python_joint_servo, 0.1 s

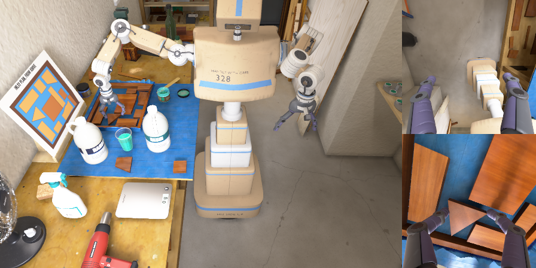R joints 39 118 -74 100 -55 17 -27, 109 -658 37, 0 1 -100, -29 96 0, 72, tips 0 -46 146, 0 43 147. L joints 135 -5 -147 52 -78 70 -140, 470 199 284, 0 0 -100, 0 -100 0, 126, tips 0 75 146, 0 -74 147. Torso joints 533. Base. Camera 1241 -136 1056, -69 -3 -72, -2 100 -3
right.servo_j([0.683, 2.064, -1.284, 1.737, -0.965, 0.294, -0.468])
right.gripper.move(0.072)
right.move_thumb(0.000, -0.046, 0.146)
right.move_index(0.000, 0.043, 0.147)
left.servo_j([2.363, -0.089, -2.568, 0.911, -1.361, 1.223, -2.441])
left.gripper.move(0.126)
left.move_thumb(0.000, 0.075, 0.146)
left.move_index(0.000, -0.074, 0.147)
torso.move(0.533)
base.move(0.000, 0.000, 0.000)

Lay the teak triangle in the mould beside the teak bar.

right.servo_j([0.687, 2.062, -1.300, 1.739, -0.952, 0.286, -0.468])
right.gripper.move(0.057)
right.move_thumb(0.000, -0.043, 0.146)
right.move_index(0.000, 0.038, 0.147)
